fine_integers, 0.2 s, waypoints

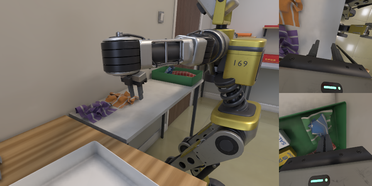R 500 -482 115, 49 1 -87, 87 3 49, 4. L 303 230 123, 0 -24 -97, -100 1 0, 40. Base. Camera -150 805 413, 57 -75 -35, -79 -61 1
50049,-48201,11471,18993,19678,5154,372,30266,23033,12263,20847,-20972,2583,4011,0,0,0

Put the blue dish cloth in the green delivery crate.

47696,-48240,9175,19294,19994,4721,629,30298,23029,12260,20848,-20975,2584,4011,-66,1,0
